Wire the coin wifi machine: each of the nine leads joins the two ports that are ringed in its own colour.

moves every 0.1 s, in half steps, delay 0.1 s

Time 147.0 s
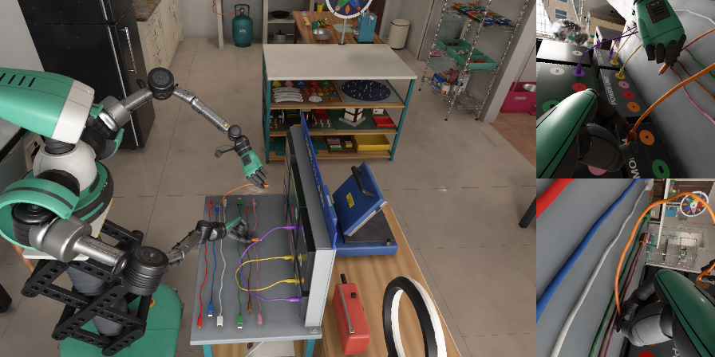C538 R482757491579561493509499600000t514537625i519551626m507545564r490542556l478541551e420686399 L494723528558581502496501600002t515466624i516442626m507455565r490457557l479459552e399643578

R523462506499492502500t502519493i500482492r499502499 L498532499502500488500e494536519
R541456511499490502500t504520494 L498542499499500483500
R552460515501490504500 L497546501500498481500t501491498
R560466515501490504500 L496542501500500481500t501492498i500508498
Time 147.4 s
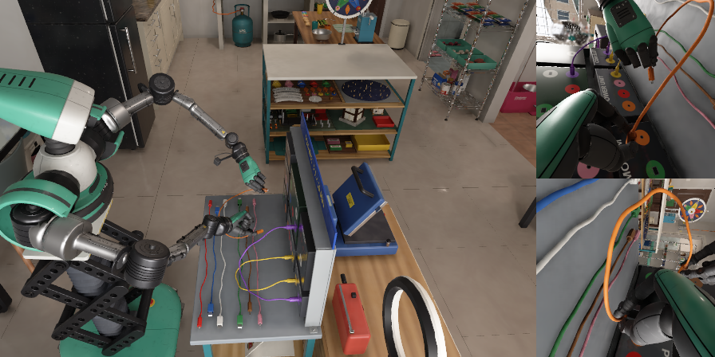C538 R490749494578563498503500600000t509542623i521548625m507545563r490543556l478541551e423678401 L494731527567575502496501600002t515466624i516442626m507455565r490457557l479459552e397652582

R557476512499490504500 L496540501502500482500
R551482510499490502500 L496536501501500484500
R544486508501492503500 L496530499500500487500
R536492505 L497524501499500489500
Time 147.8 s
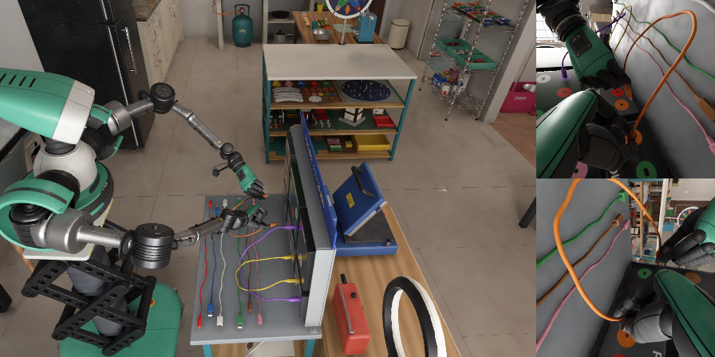C538 R501745496576565503496500600000t509542624i521549625m507545563r490543556l478541551e426672409 L494738527575566503496501600002t516466624i516441626m507455565r490457557l479459552e394663585

R527496502500496500500 L499516502501500492500
R513498500 L499508502
hold
L499500497
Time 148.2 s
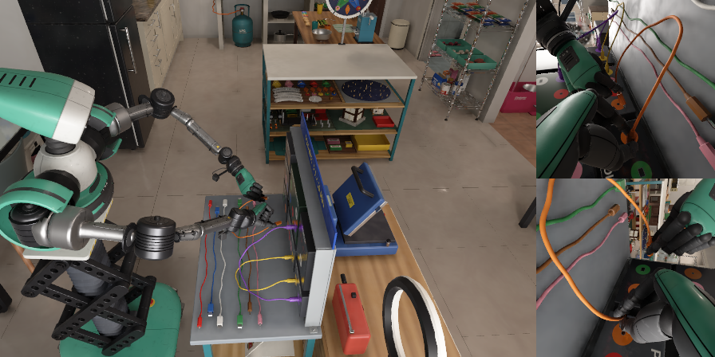C538 R504744497576565505494500600000t509542624i521549625m507545563r490543556l478541551e426670412 L494741528577564503495500600002t516466624i516441626m507455565r490457557l479459552e393667586

hold
hold
hold
Rt507513496i498487494
Rt507511496i498488495
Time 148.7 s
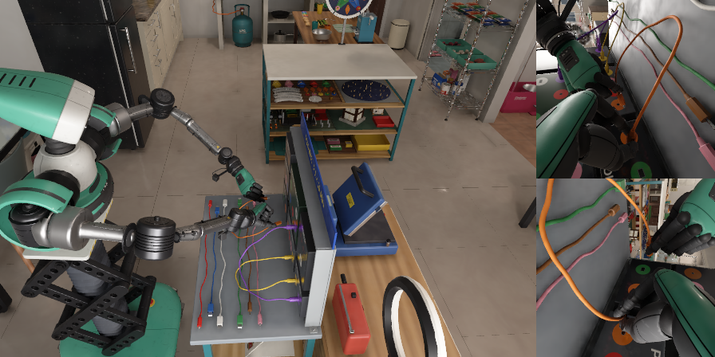C538 R504744497576565505494500600000t509542623i521548625m507545563r490543556l478541551e426671412 L494741528577564503495501600002t516466624i516441626m507455565r490457557l479459552e393667586

Rt507509497i497491496
Rt506506498i497494497
Rt508506499
Rt508504500i499497499m500500501r500499501l501500501
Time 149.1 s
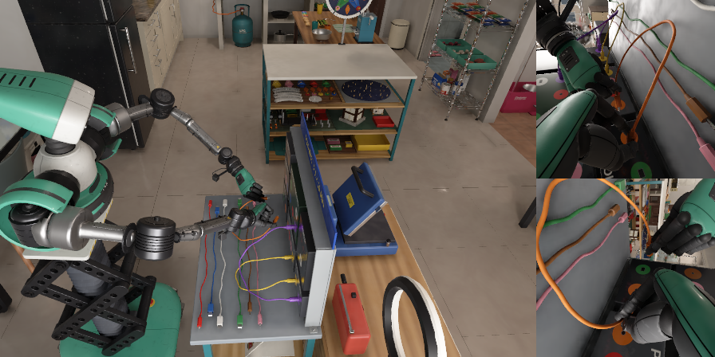C538 R504744497576565505494500600000t507543623i518546624m507545563r490543556l478541551e426671412 L494741528577564503496501600002t516466624i516441626m507455565r490457557l479459552e393667586

Rt508504500m500500503r500499503l501499502
hold
Rm500499503r500499503l500499502
hold
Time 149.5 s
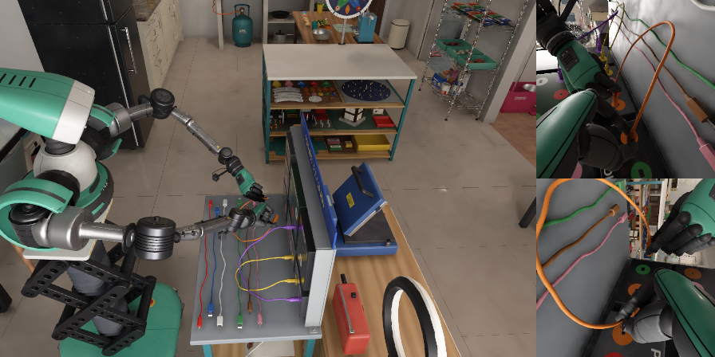C538 R504744497576565504494500600000t507543623i518545624m507545566r490542558l479541553e426671412 L494741528577564503496501600002t516466624i516441626m507455565r490457557l479459552e393667586

hold
hold
hold
hold
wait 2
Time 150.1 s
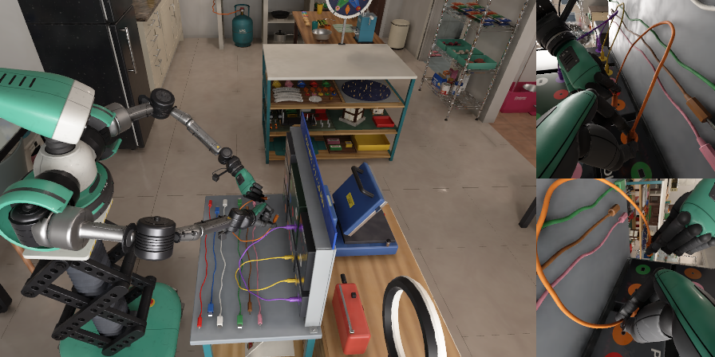C538 R504744497576565505494500600000t507543623i518545624m507544567r490541560l478540554e426671412 L494741528577564503496501600002t516466624i516441626m507455565r490457557l479459552e393667586

hold
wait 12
Lt500492498i502509497
hold
hold
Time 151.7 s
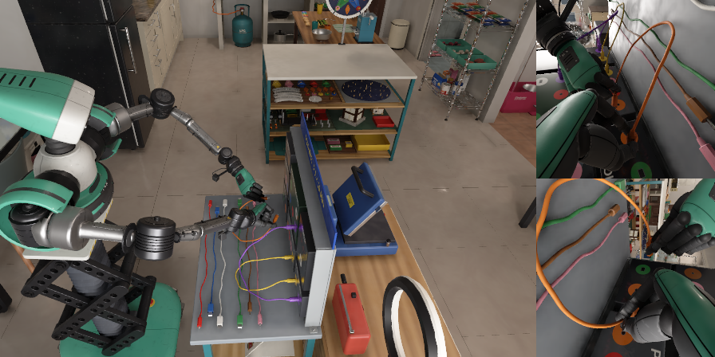C538 R504744497576565505494500600000t507543623i518545624m507544567r490541560l478540554e426671412 L494741528577564503496501600002t515466624i516442626m507455565r490457557l479459552e393667586

hold
hold
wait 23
R492506498501508503500
R485516493501516504500
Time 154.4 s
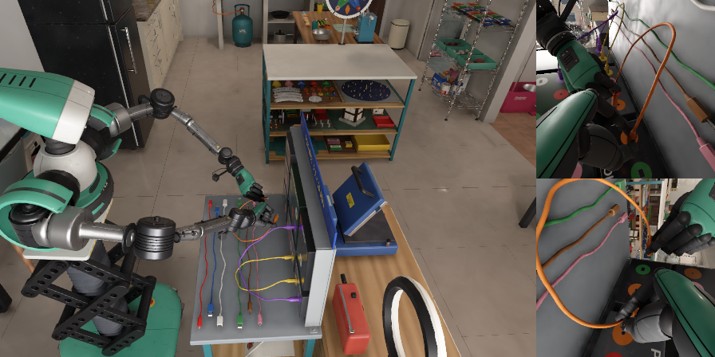C538 R504744497576565504495500600000t507543623i518545624m507544567r490541560l478540554e426671411 L494741528577564503496501600002t515466624i516442626m507455565r490457557l479459552e393667586

R480526491500522506500e496514499
R478534491500524506500e496520501
R475536492502524507500
R478536491500522506500
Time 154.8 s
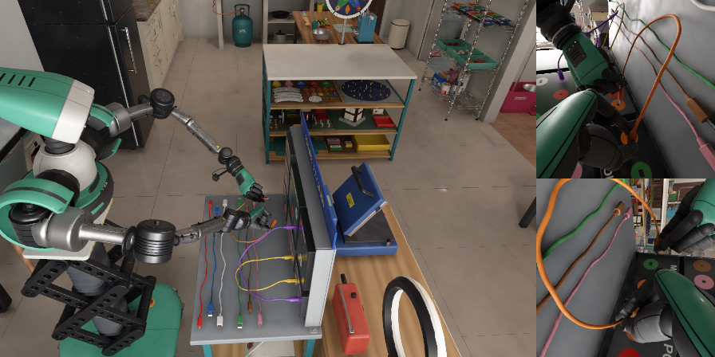C538 R500751494573568493511499599000t507543623i518545624m507544567r490541560l478540554e425676411 L494741528577564503496501600002t515466624i516442626m507455565r490457557l479459552e393667586

R488526492501516504500 Lt501491498i500507498
R490520497501510503500
R496510499
R498506499m500500501r500500501l501500501
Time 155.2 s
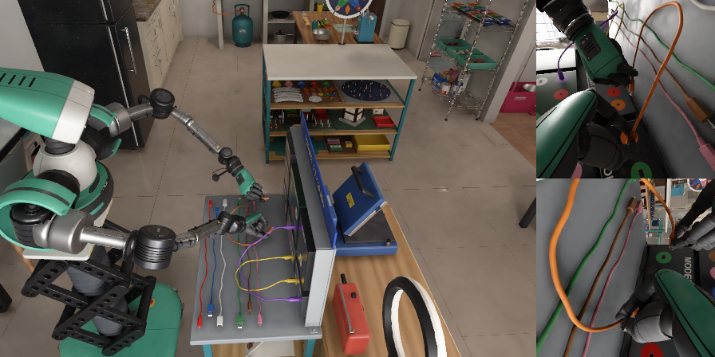C538 R497756493569571486521499598000t507543623i518545624m507544567r490541560l478540554e425679411 L494741528577564503496501600002t515465625i516441626m507455565r490457557l479459552e393667586

R500502500t508499501i499504501m500500503r500500502l501500502
Rt508490501i498514502m500500505r500499504l500500503
Rt508484501i498521502m499500506r500499505l500500503
Rt506485500i498521501r500499503
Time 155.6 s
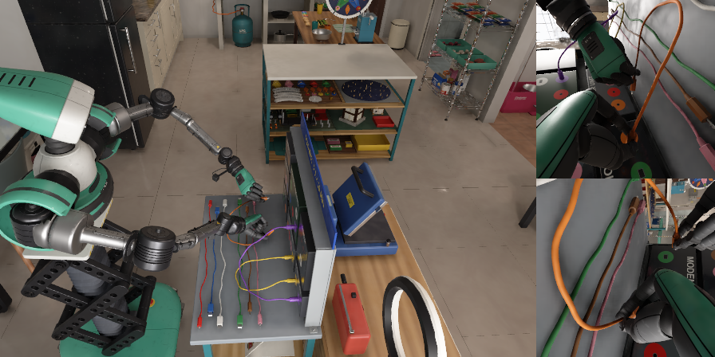C538 R497757493569571486521499598000t512537624i517552625m507543571r490541563l478540557e424680411 L494741528577564503496501600002t515465625i516441626m507455565r490457557l479459552e393667586

Rt502491500i499512500r500500502l500500502
Rt500497500i499504500m500500501r500500501
hold
Rl501499501
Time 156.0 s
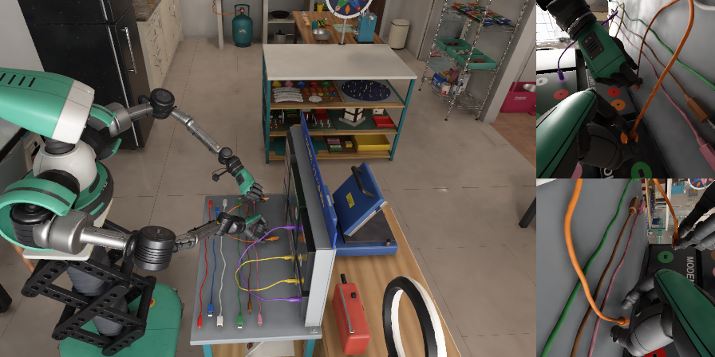C538 R497757493569570486521499598015t515526624i515568625m506544574r490540566l478540559e424680411 L494741528577564503496501600002t515465625i516441626m507455565r490457557l479459552e393667586

hold
hold
R500496500
R500490500500498500500
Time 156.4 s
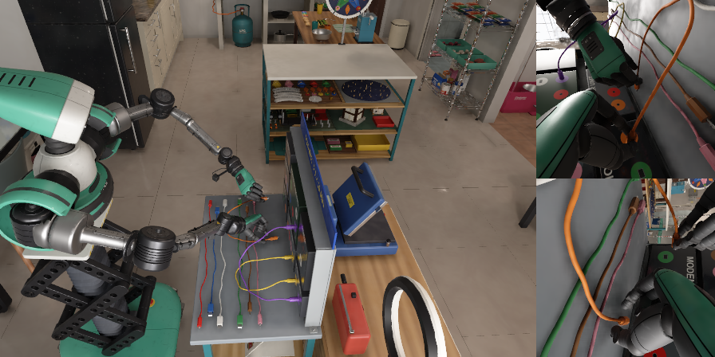C538 R497757493569570486521499598015t515526624i515568625m506543574r490540566l479539560e424680411 L494741528577564503496501600002t515465625i516441626m507455565r490457557l479459552e393667586

R501484498499486496500
R501482496499474491500
R502482494499466489500
R502482492499466489500
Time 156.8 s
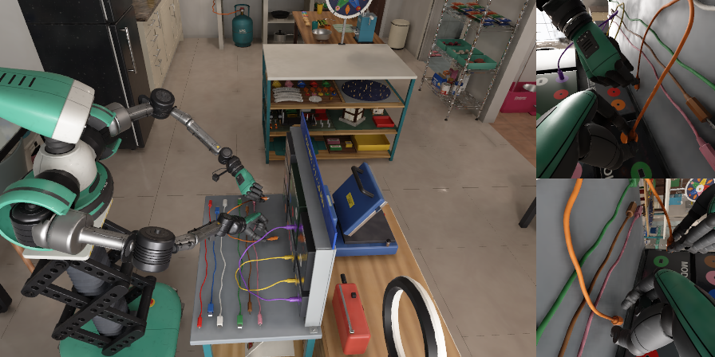C538 R498754493574567494509499600015t515526624i515568625m506543574r490540566l479539560e424678407 L494741528577564503496501600002t515465625i516441626m507455565r490457557l479459552e393667586

R501488496498478493500
hold
hold
hold
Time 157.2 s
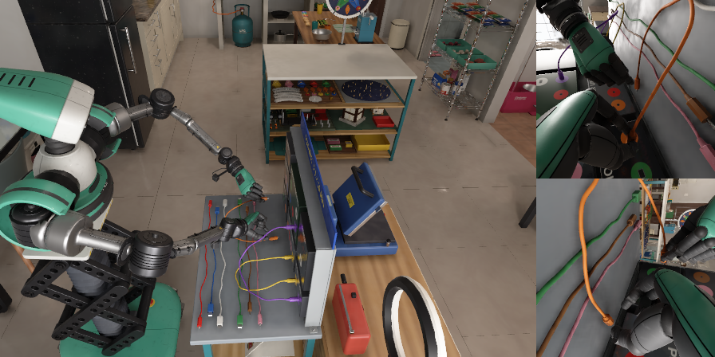C538 R498751492577564503496500600015t515526624i515568625m506543574r490540566l479539560e424677405 L494741528577564503496501600002t515465625i516441626m507455565r490457557l479459552e393667586

R505506497502486494500t500503500i500497500
R510514495503472490500i500496499m500500499
R514520490504468489500t501508498i501492498m500500497r500500498l500500498
R511522491503472490500t500501500i500499500m500501500r501500500l501500500
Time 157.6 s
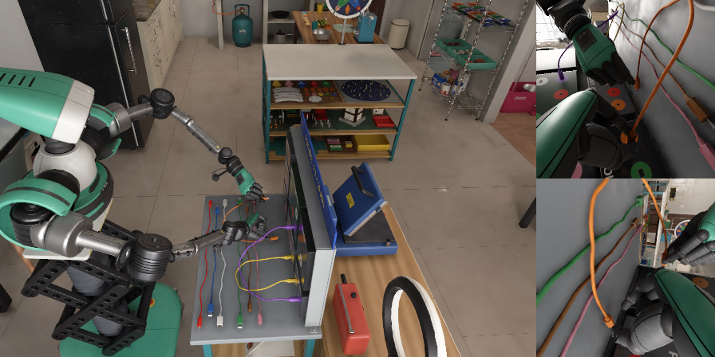C538 R500753492578561514483499599011t515529624i515565625m506543574r490540566l479539560e422683403 L494741528577564503496501600002t515465625i516441626m507455565r490457557l479459552e393667586

R506522494502480492500t500503499i500497499m501500500r500500499l500500499
R503518497501490496500t499498501i499502501m500500502r500500501l500500501
R500512500t500501500i500499500m500500501
R500506500t500498501i500502501
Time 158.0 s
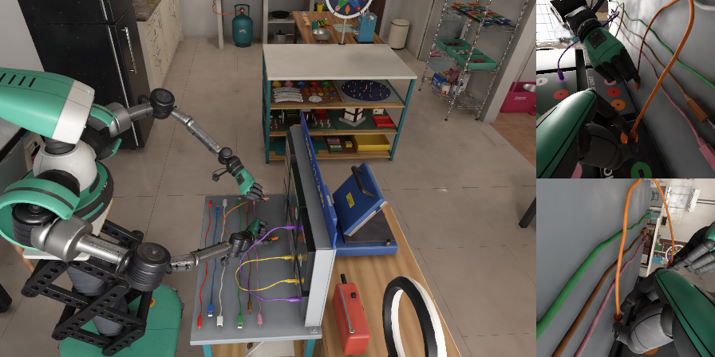C538 R501757491579557524471499596008t515531624i515563625m507544574r490540565l479539559e420689404 L494741528577564503496501600002t515465625i516441626m507455565r490457557l479459552e393667586

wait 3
R500502500t500499500
Rt500503500i500498500
R500502500t500505500i500495500
Lt500492497i501509497
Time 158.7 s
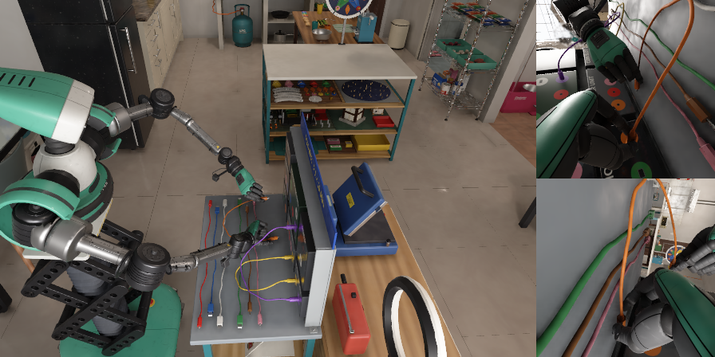C538 R501758492579557524471499596008t514531624i515564626m506544574r490540566l479539559e420689404 L494741528577564503496501600002t515465625i516441626m507455565r490457557l479459552e393667586

Rt501505500i501494500
Rt501505500i501493500
Ri501493500
Rt501502499i501495498
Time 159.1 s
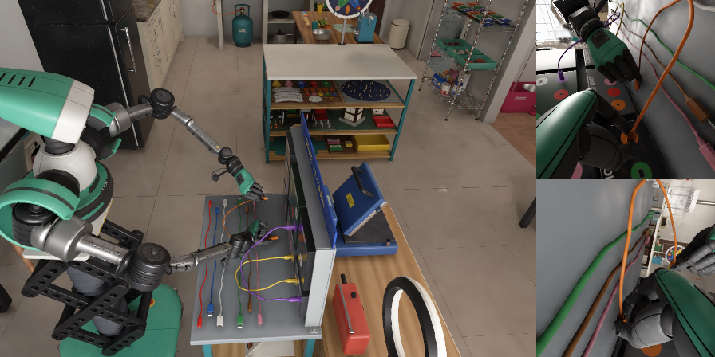C538 R501758492579557525471499596000t515536625i515560627m506544574r490540566l479539559e420689404 L494741528577564503496501600002t515466624i516442626m507455565r490457557l479459552e393667586

Rt501508498i502489497m500500498r500500498l500500499 L500500500
Rt501511497i502487496m500500497r500500497l501500497
Rt501511497m500500497
Ri502488496m500500497r500500497l501501497
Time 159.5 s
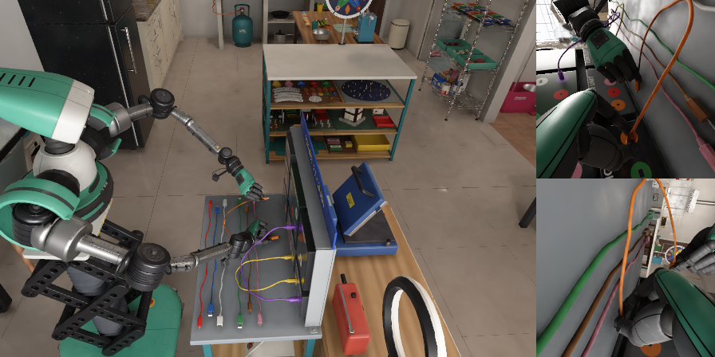C538 R501758492579557525471499596000t515539624i516556626m506544572r490540564l479539558e420689404 L494741528577564503496501600002t515466624i516442626m507455565r490457557l479459552e393667586

Rt501510497i502487496m500500497r500500497l501500498
Rm500500497l500500498
Rm500500497r500500497l500500498
hold
Rt501511496i502487495m500500497r500501497l500501498
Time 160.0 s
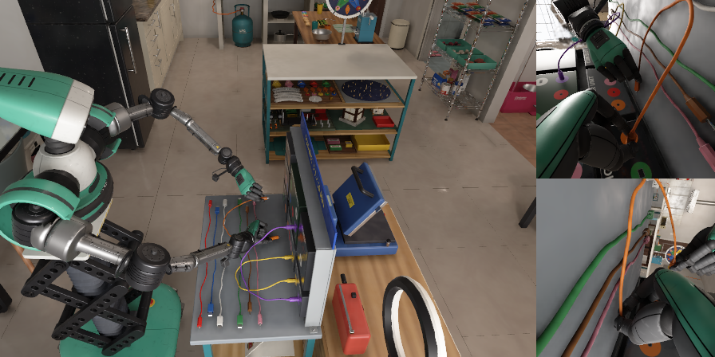C538 R501758492579557525471499596000t515539624i516556626m506544567r490540559l479540554e420689404 L494741528577564503496501600002t515466624i516442626m507455565r490457557l479459552e393667586

hold
Rm500500498l500500498
R501502498500500500500t501507498i502491497m500500501r500500501l500500501
R500500500502500501500t500500499i500498498m500499505r500500504l501498503
R500498500506500506500t500495500i500504499m500500504r500500508l500499506
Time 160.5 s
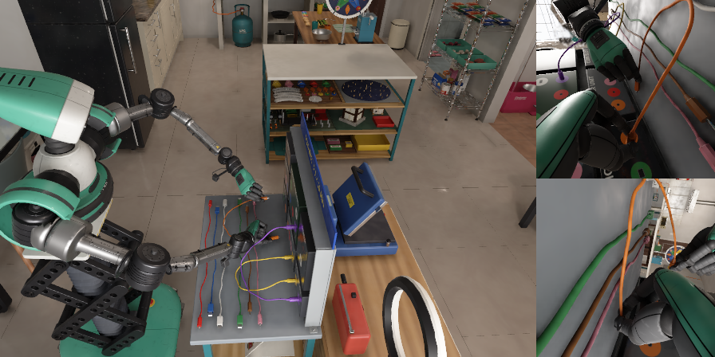C538 R501758492579557525471498596000t515539624i516556626m507544566r491541558l479540553e420690404 L494741528577564503496501600002t515466624i516442626m507455565r490457557l479459552e393667586

R502498501511502512500t500494500m500498505
R503498499511504512500t500495500i499505500m500499504
R500500500510502509500t500496500i499502500l500500502
hold
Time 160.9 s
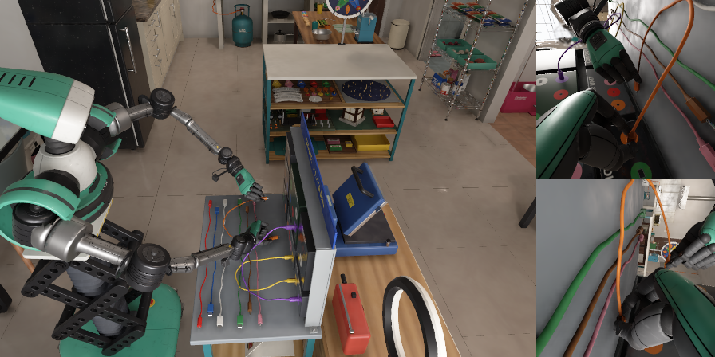C538 R501758492575560528473490596003t514534624i516560625m507542572r491541565l478539558e420690404 L494741528577564503496501600002t515466624i516442626m507455565r490457557l479459552e393667586

R500502500501500503500t501497501m500501501
Rt502498501
Rt502503501i500496500m500501501
Rt502504500
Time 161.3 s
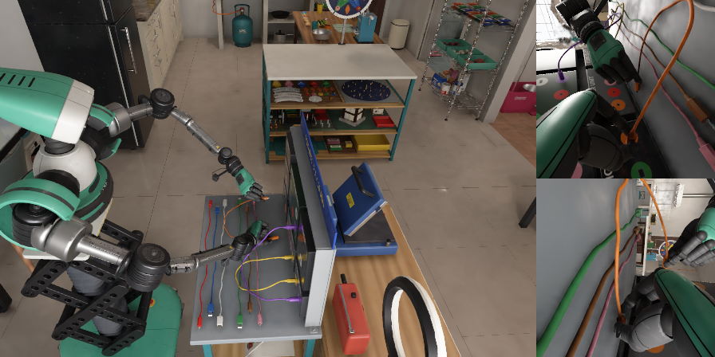C538 R501758492574561528473488596004t513533624i516560625m507543574r491541566l478539559e420690405 L494741528577564503496501600002t515466624i516442626m507455565r490457557l479459552e393667586

Rt502502500i500499500
Rt503507498i501495498m500500499r500500499l501500499
R500502500t503511497i502491497m500500497r500500497l501500497
hold
